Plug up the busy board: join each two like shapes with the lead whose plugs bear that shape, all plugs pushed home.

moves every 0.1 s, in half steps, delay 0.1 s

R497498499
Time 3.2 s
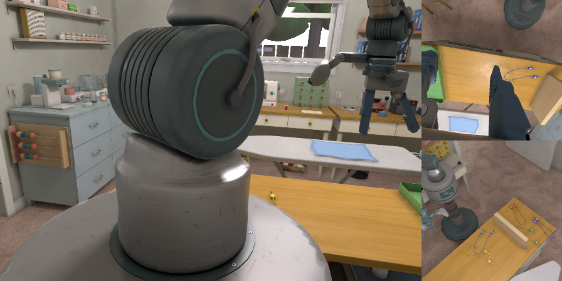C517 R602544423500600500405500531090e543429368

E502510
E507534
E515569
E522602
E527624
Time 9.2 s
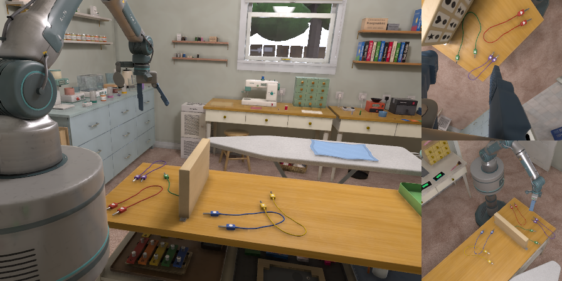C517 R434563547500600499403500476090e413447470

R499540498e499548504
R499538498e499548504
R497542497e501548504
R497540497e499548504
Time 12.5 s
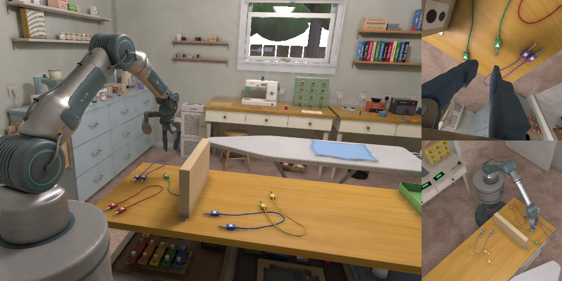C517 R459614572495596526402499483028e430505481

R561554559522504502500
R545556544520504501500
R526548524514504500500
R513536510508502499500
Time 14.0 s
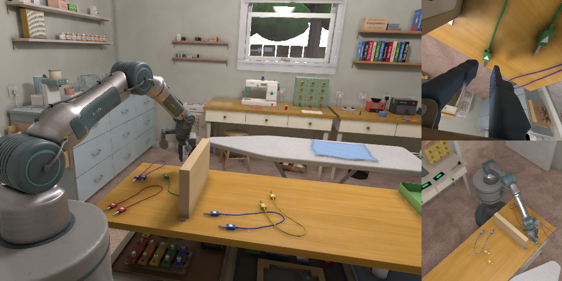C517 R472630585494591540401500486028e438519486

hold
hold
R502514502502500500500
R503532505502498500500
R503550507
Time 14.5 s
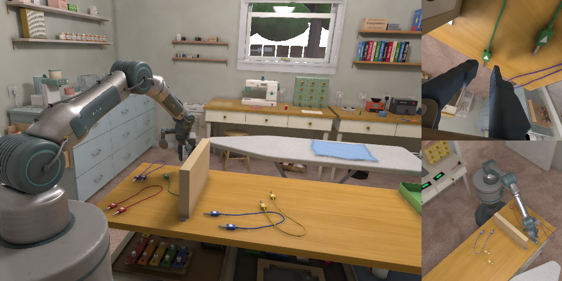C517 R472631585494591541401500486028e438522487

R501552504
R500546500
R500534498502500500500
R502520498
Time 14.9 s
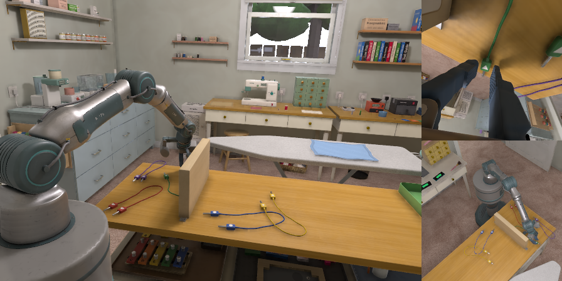C517 R472642586494591541401500485028e440529489

R504510499
R504502499
R502498498
hold
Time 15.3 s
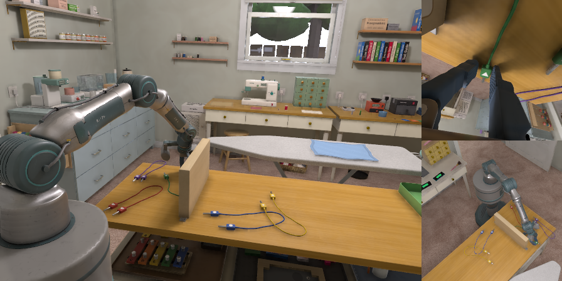C517 R473644586493591541401500485028e441531489

hold
R498496498500500500472
hold
hold
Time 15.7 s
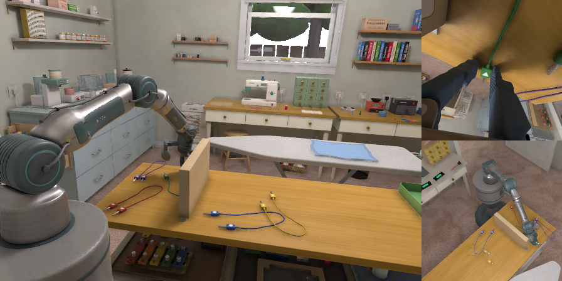C517 R474644586493591541401500485021e441531490

hold
hold
hold
R499474496500502500500
R499450494498506500500
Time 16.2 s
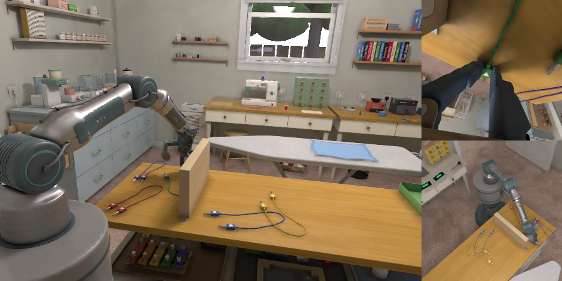C517 R474644586493591541401500485019e440530489

R496424489493520503500
R492418481489536505500
R490428473485550507500
R488446464484556506500
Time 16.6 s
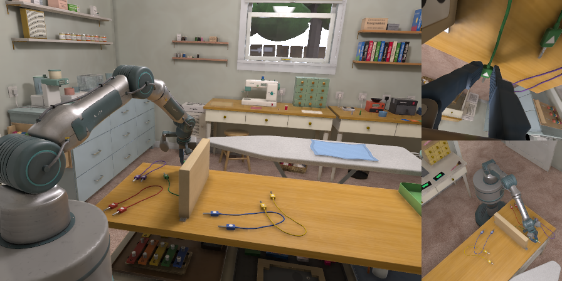C517 R473630584498593538400497502019e436518486

R486468459484560505500
R484480458486562503500
R484492455488562502500
R483498455491562499500
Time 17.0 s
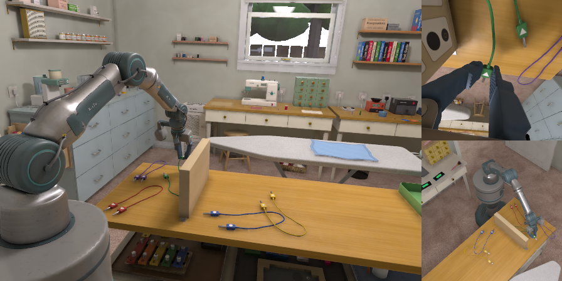C517 R470624576509596527410496543019e430511484

R485502453492562498500
R485504454495564496500
R486508454496564495500
R488510454498564493500
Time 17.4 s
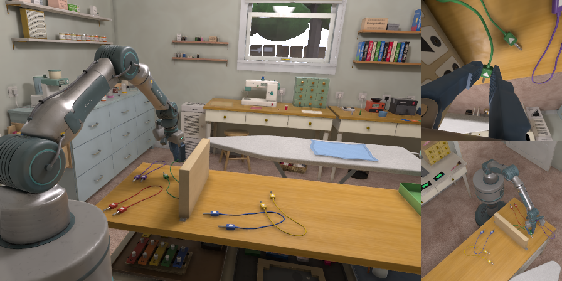C517 R467626567520597516437501577019e426507484

R491512454499562492500
R495514453500562488500
R501516454502562486500
R506518456505562485500
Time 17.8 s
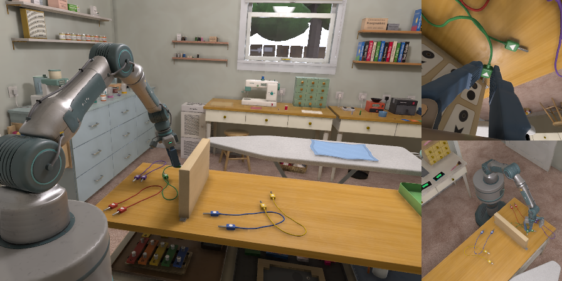C517 R466629558531595504475504597019e422507485

R515516460505556487500
R523514466505546486500
R528510476504532490500
R527510484503522492500
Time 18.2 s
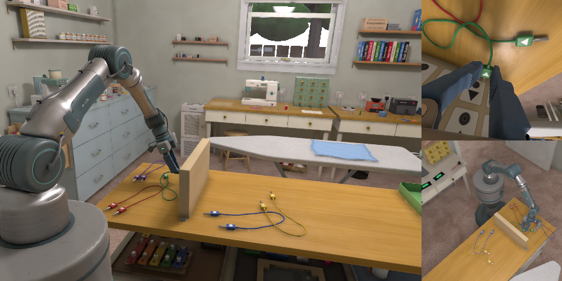C517 R470632551540592494511501599019e422510487

R521506491
R511502494
hold
hold
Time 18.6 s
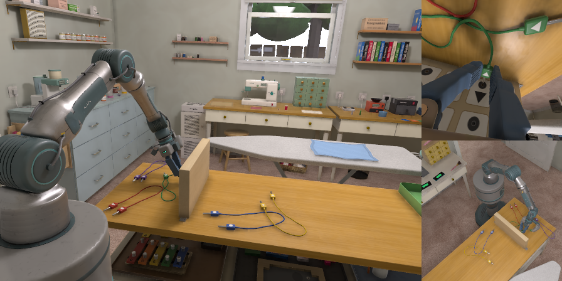C517 R474634550541591493518500598019e424511487

hold
R510500498
R520502498
R522502496
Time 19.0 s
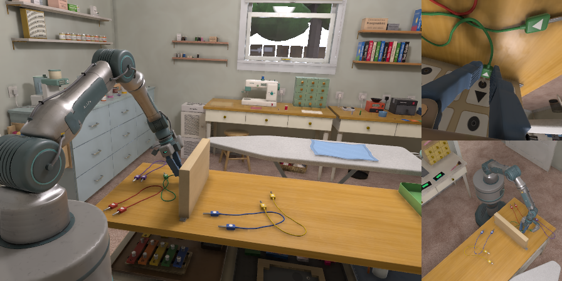C517 R476635550541591493518500598019e425512487

R515500495
R513498496
R513496496
R515496495
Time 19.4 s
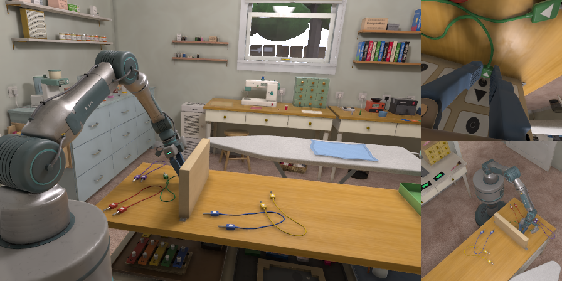C517 R479635549541591493518500598019e427513487

R517496493500502498500
R521498492
R523498492500500498500
R521498492
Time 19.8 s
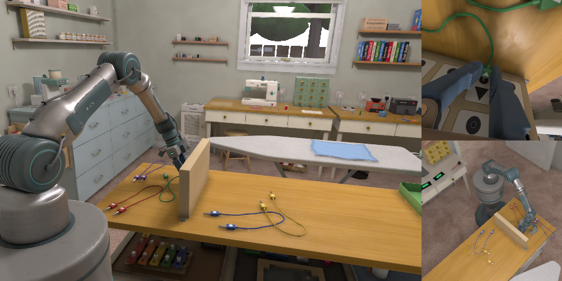C517 R483635549542591492518500598019e429513487

R519498492500498498500
hold
R509498496500500498500
hold
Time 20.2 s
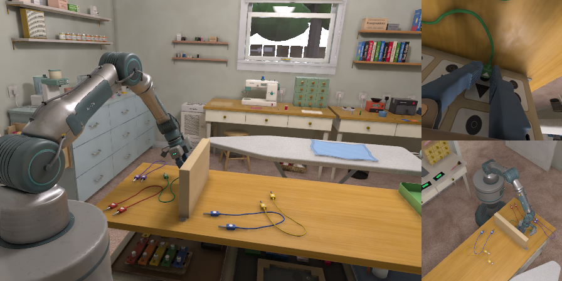C517 R485635548542590492518500598019e430514486

hold
hold
R507498495
R511498494
R515498493
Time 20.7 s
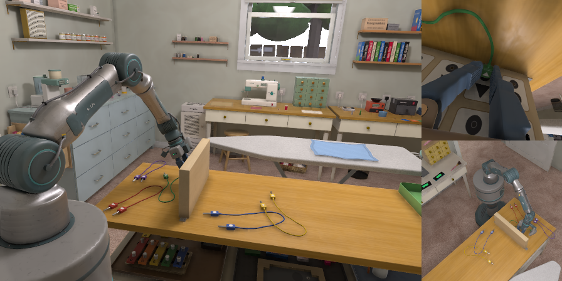C517 R486635548542590492518500598019e430514486

R513498494
hold
hold
R507496495
